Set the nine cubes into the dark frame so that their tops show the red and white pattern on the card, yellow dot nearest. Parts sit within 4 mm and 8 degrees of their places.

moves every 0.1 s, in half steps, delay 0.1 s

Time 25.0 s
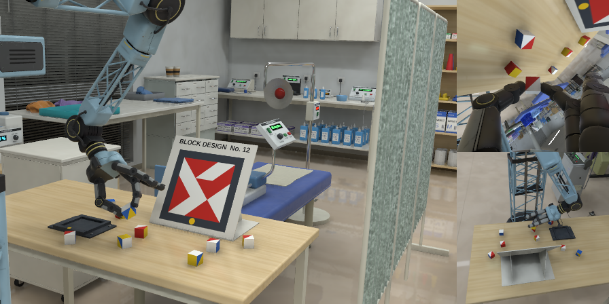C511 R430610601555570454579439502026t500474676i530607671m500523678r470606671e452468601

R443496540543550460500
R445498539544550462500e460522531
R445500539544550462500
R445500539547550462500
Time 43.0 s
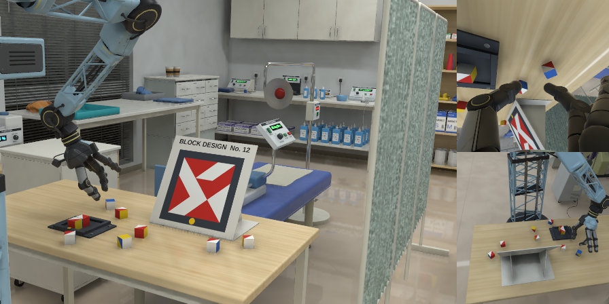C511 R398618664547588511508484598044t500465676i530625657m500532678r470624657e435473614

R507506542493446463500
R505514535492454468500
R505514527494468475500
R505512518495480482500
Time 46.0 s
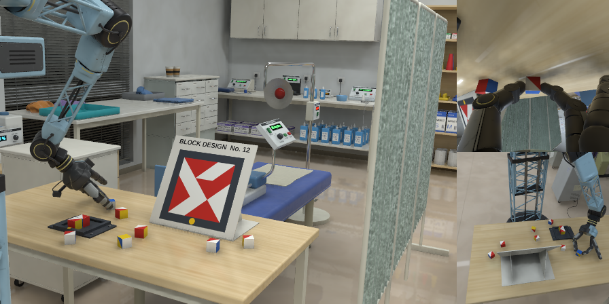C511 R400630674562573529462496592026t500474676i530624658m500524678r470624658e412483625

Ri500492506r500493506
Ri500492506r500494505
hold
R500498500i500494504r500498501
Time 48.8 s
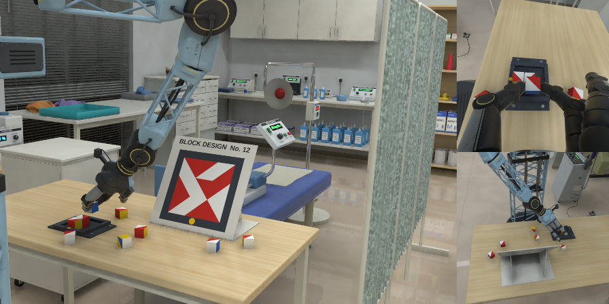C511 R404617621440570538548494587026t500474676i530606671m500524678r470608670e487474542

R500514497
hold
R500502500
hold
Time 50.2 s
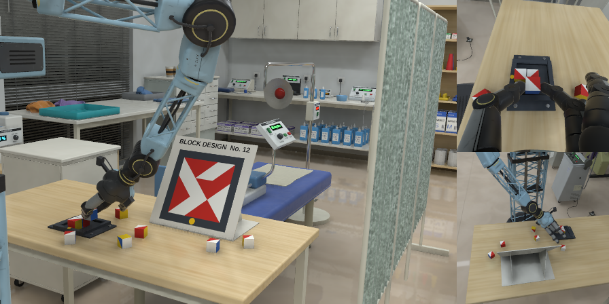C511 R403622620438568538549496587026t500474676i530606671m500524678r470608670e487481541

R497510503
R496510502
R497508500
R497508500
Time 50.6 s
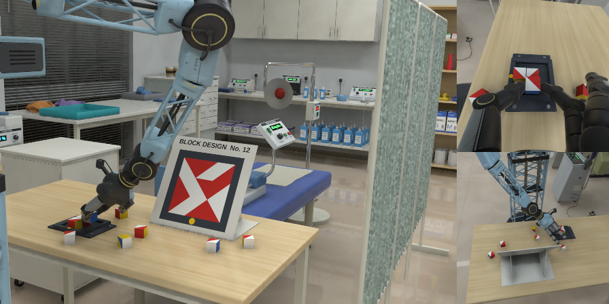C511 R403624620438568538549496587026t500474676i530606671m500524678r470608670e487483541

R499510501
R499510501
R500510500
R499510499
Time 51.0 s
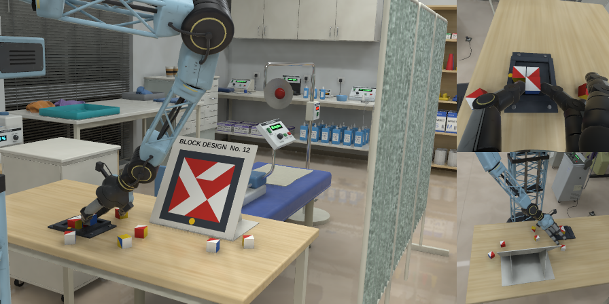C511 R403626621438568538549496587026t500474676i530606671m500524678r470608670e487485542

R499510499
R500508500
hold
hold
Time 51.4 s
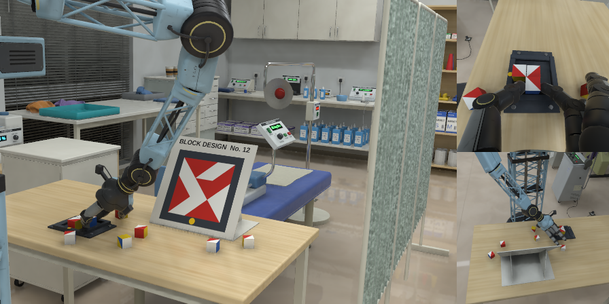C511 R403628621438568538549496587026t500474676i530606671m500524678r470608670e487487542

hold
R500502500t500503499m500496499r500504498
R500504500t500501500m500499500r500501500
Rt500499500m500501500
hold
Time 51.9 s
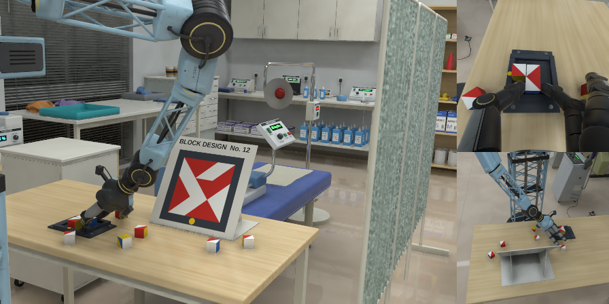C511 R403629621438568538549496587026t500474676i530606671m500524678r470610669e486487542

Rt500498500m500501500r500499501
hold
Rt500496500m500504500
Rt500495500i500508495m500505500r500508494
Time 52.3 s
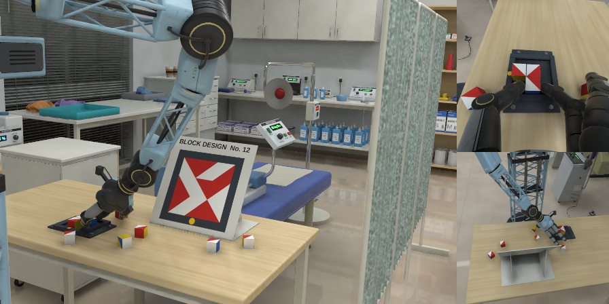C511 R403629621438568538549496587029t500472676i530606671m500525678r470608671e486487542

Rt500496500i500513491m500503500r500510493
Ri500513491r500510493
Ri500509492r500510492
R500496500i500506495r500507494
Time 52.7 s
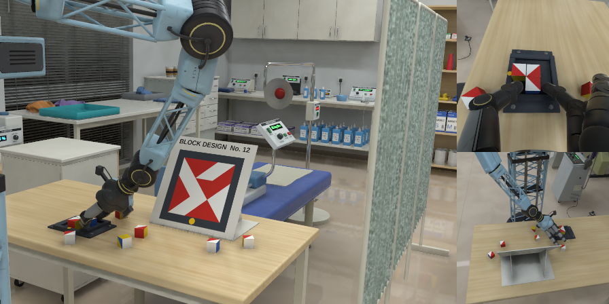C511 R403629621438568538549496587038t500468676i530618663m500529678r470617664e486487542

R500490500i500505496
R500478500r500503497
R501468499500498500500m500501500
R507462496500492497500t500498500i500503497m500503500
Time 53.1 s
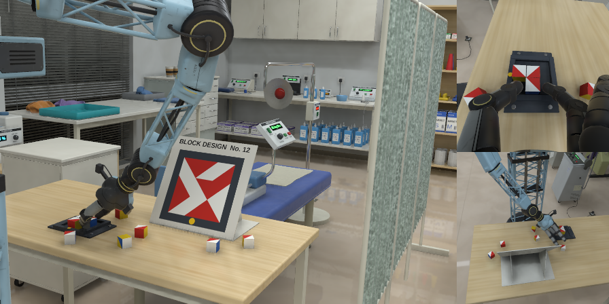C511 R403627621438568538549496587038t500468676i530622659m500529678r470623658e487485541

R514460488500486494500r500503497
R526472478500474489500r500504496
R539484468498460484500
R550492462498448482500i500504496e459406602
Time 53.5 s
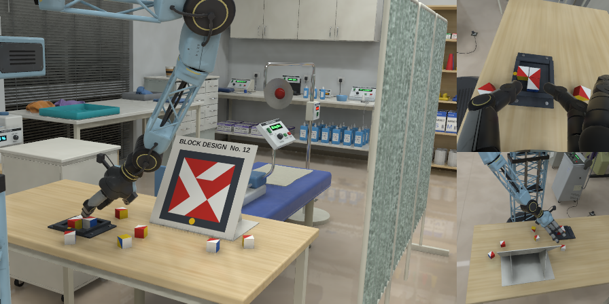C511 R406619618438571532539493592042t500466677i530622659m500532678r470622660e486472547

R559496457497440483500
R562498454495436487500
R562500454494434492500
R561502453493434496500
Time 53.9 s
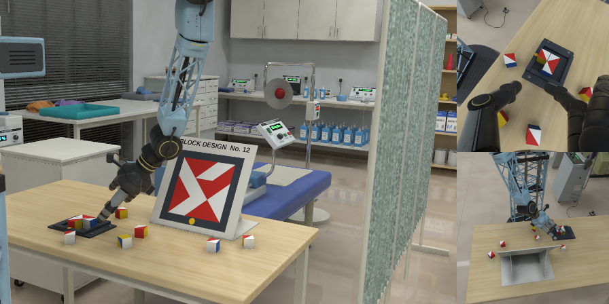C511 R418618608439579506499492600043t500466677i530622659m500532678r470622660e478456565

R559504454490436502500
R554506457492442506500
R548510463492450509500
R534512472493462507500
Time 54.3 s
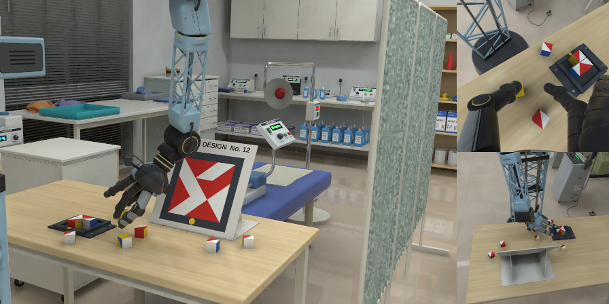C511 R430618598442578475455495589043t500466677i530622659m500532678r470622660e470455577

R519512482493476504500
R508508491496488502500
hold
hold
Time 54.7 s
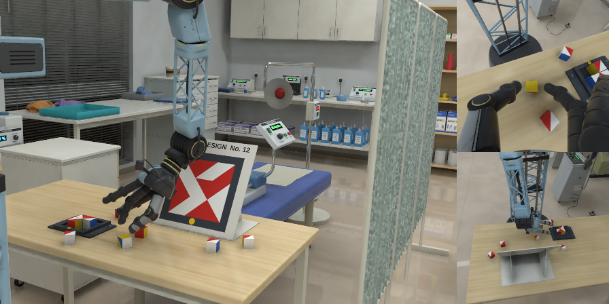C511 R436620594445575462439496580043t500466677i530622659m500532678r470622660e468460582

hold
hold
hold
hold
R500506500
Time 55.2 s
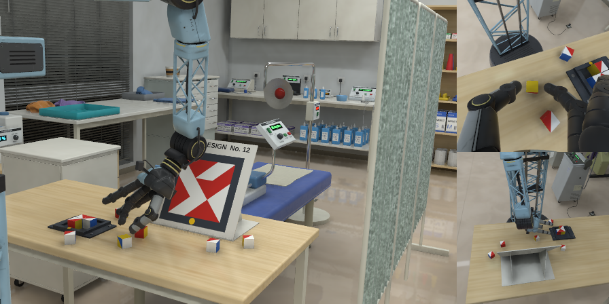C511 R436620593446574461439497579043t500466677i530622659m500532678r470622660e468460582

R500512500
R499520501
R499526501t500502500i500502498m500498500r500503497
R500530500t500504499m500495499r500502498
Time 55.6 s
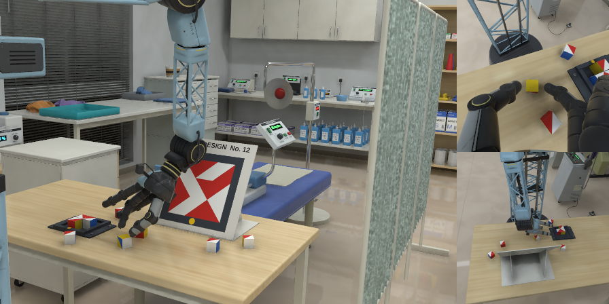C511 R436623593446574461439497579043t500466677i530622659m500532678r470622660e468463582

R499530499t500503500m500498500r500503497
R500524500t500503499i500503497m500498499
R500518500t500504499i500501499m500495499r500501499
R500510500t500503500i500504496m500497500r500504496
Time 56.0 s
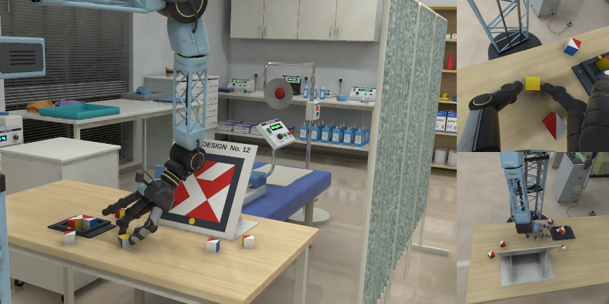C511 R436629593446574461439497579036t500469676i530621661m500529678r470621661e468469583

R500506500t500505500m500496500
Rt500504500m500497500
Rt500505500m500496500
Rt500500501m500501500
